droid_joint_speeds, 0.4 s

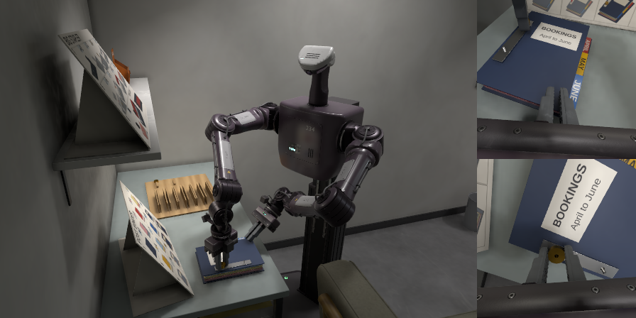R joints 95 -1 -123 64 -62 18 -114, 547 -3 56, 0 -1 -100, -100 -3 0, 22. L joints 70 13 -130 117 24 -88 -82, 370 -47 52, 77 -16 -61, -20 -98 0, 7. Torso joints 742. Base. Camera 1115 687 834, -63 -67 -40, -73 69 0

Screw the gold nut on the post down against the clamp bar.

[-0.26, 0.09, 0.48, -0.16, -0.37, -0.38, 1.95, 1.00, 0.00, 0.00, 0.00, 0.00, 0.00, 0.00, 0.00, 0.92, 0.000, 0.000, 0.000, 0.000]
